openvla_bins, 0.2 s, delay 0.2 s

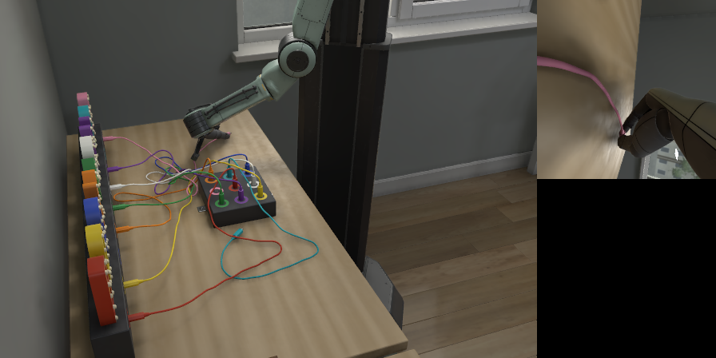R -152 -149 1774, 59 20 78, -66 -44 61, 0, tips 19 43 148, 22 70 151, 8 53 80, -13 49 71. Base. Camera 840, -1 -85 -53

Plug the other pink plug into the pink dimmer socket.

128 116 120 126 127 126 0 128 127 128 128 129 128 128 129 128 127 130 127 128 128 128
